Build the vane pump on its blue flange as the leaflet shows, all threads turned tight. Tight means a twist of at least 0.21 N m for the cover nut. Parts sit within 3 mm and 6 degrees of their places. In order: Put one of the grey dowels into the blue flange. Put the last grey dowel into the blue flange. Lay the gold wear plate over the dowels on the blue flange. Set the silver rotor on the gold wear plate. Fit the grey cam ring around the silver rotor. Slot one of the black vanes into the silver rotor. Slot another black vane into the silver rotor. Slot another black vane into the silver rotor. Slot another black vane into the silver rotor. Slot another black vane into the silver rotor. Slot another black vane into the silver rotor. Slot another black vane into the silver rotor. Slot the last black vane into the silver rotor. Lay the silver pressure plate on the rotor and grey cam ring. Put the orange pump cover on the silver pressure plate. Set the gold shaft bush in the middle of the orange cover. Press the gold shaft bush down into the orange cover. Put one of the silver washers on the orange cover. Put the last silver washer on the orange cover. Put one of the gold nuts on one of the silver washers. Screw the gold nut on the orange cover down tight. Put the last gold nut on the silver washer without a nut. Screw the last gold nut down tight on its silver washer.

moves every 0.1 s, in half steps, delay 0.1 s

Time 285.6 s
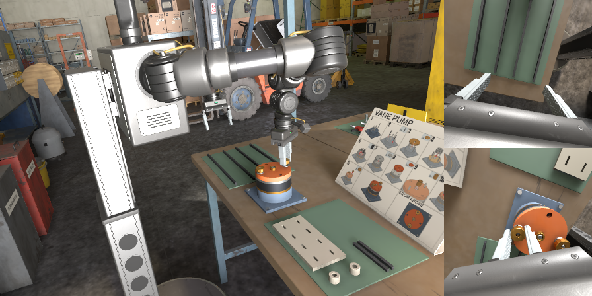C522 R543617493501600500432500427028e559522441 L483612597510597477407500463110e430522647

R498506502502620500500e500510498
R498506502502622500500
R498506502502622500500e500492502
R498506502502620500500
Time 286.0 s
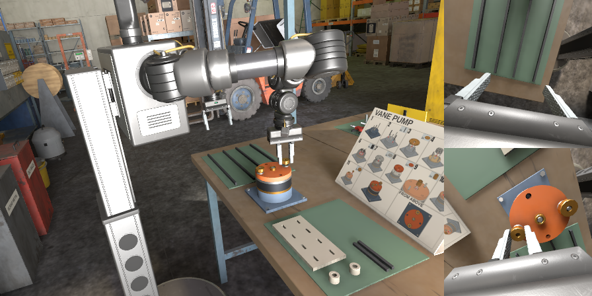C522 R543617493501600500400501501028e559524441 L483612597510597477407500463110e430522647

R500506502502614500500e500498500
R500506502502604500500
R500506502500566500500 L500500500
hold
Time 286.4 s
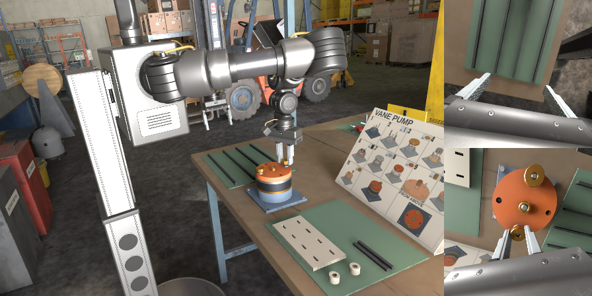C522 R543617493501600500430501572028e559523441 L483612597510597477407500463110e430522647

R500506502502506500500
hold
hold
R500506502500500502512
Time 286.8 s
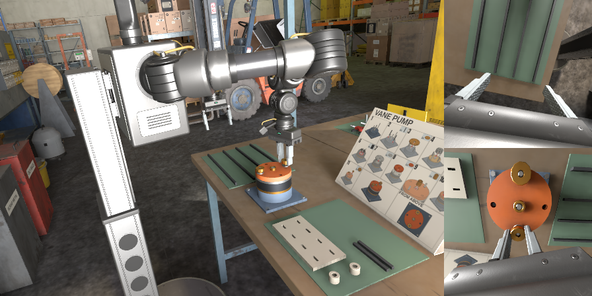C522 R543618493501600500439500579028e559523441 L483612597510597477407500463110e430522647

hold
hold
hold
R498498500500478498500
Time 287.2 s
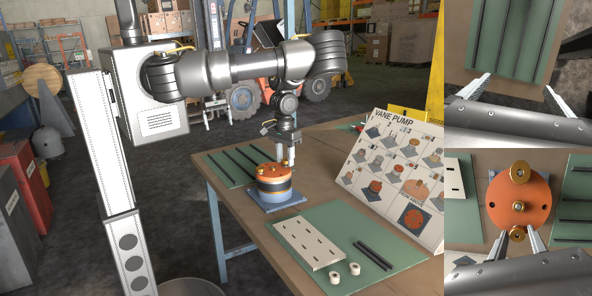C522 R543618493500600500439500579040e559524441 L483612597509597477407500463110e430522647

R498498500500438498500
R500498500500404500500e500490502
R502500500500388502500
R502500500500382500500e500486502
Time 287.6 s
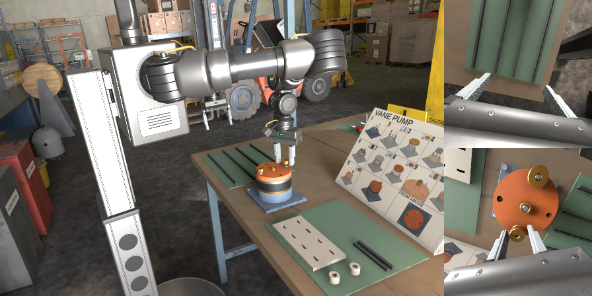C522 R543618493500600500415500553040e559523441 L483612597510597477407500463110e430522647

R500500498500380500500
R498498500500380500500
R498500500500380500500e500486504
R500500500500380500500
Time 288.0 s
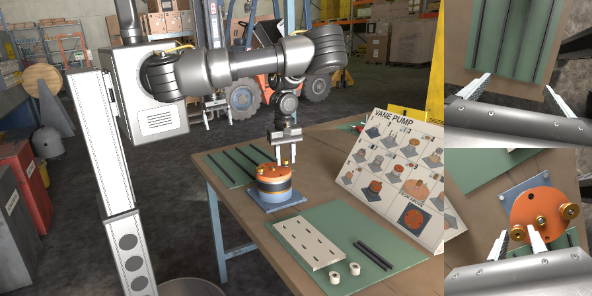C522 R543618493500600500404500473040e559521442 L483612597510597477407500463110e430522647

R502500500500380500500
R500500500500380500500
R500500500500380500500e498490508
R498500500500380500500
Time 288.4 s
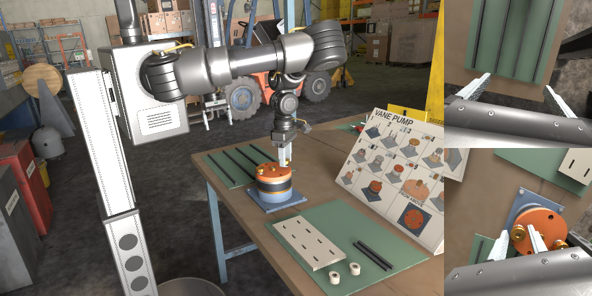C522 R543618493500600500455500411040e559519443 L483612597509597477407500463110e430522647

R500498500500380500500
R500498500500380500500e500486502
R500500500500382500500
R500500500500380500500
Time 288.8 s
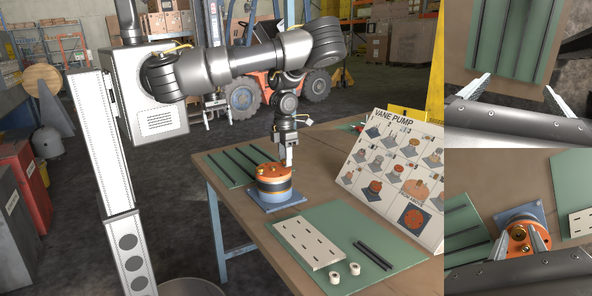C522 R543618493500600500537500407040e559517444 L483612597510597477407500463110e430522647

R500500500500380500500e498486506
R500500500500382500500
R498500500500382500500
R500498500500380500500
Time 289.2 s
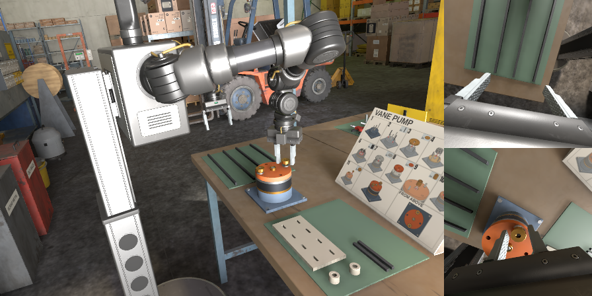C522 R543618493500600500594500465040e558514445 L483612597510597477407500463110e430522647

R500498498500380500500e502504492
R500500498500380500500
R500502498500382500500
R500500500500382500500
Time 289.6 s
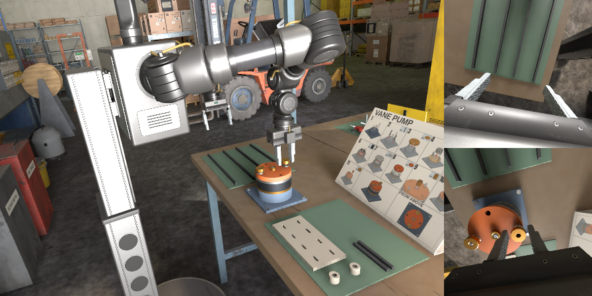C522 R543618493500600500589500546040e558514445 L483612597510597477407500463110e430522647

R500498502500380500500
R500498500500384500500e496486510
R500500500500390500500
R500500500500416500500
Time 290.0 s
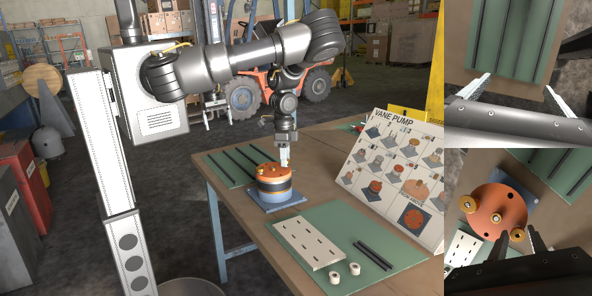C522 R543618493500600500526500597040e558513446 L483612597510597477407500463110e430522647

R500500500500454500500
hold
hold
R500500500500500500460
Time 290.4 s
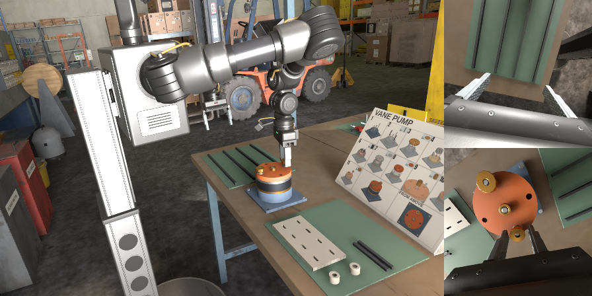C522 R543618493500600500487500599040e558512446 L483612597510597477407500463110e430522647

hold
hold
hold
hold
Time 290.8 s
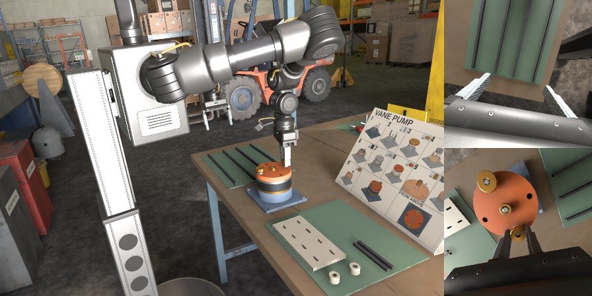C522 R543618493500600500487500599028e558512446 L483612597510597477407500463110e430522647

hold
R498500502500524500500
R498500502500562500500
R498500502500596500500e502506496
